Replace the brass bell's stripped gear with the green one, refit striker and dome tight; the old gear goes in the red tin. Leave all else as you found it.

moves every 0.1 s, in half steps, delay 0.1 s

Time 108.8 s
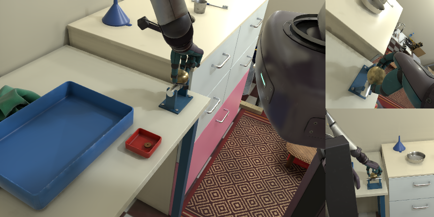C536 R520618456500600500558501581048t516513624i524578625m506577625r490543556l478541551e479503377

R499498499501620499500
R500498500501630499500
R503498500499636499500
R503498500499638499500
R503498500497638500500
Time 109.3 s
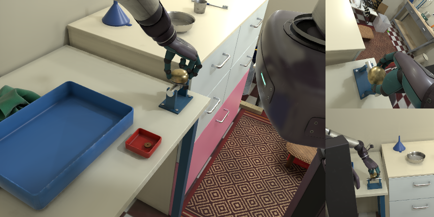C536 R519618456500600501600500503048t514515624i524578625m506578625r490543556l478541551e478522379

R503498500497638500500
R503498500499638501500
R503498500499638501500
R503498500499638501500
R503498500499640501500
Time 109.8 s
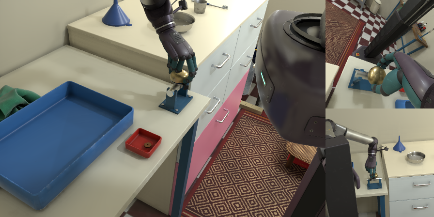C536 R519618456501600501555500416048t514514624i524578625m506578625r490543556l478541551e488522405

R503498500500640503500
R503498500500640503500
R503498500500638503500
R503498500501638501500t503521496m500490498
R503498500501640501500
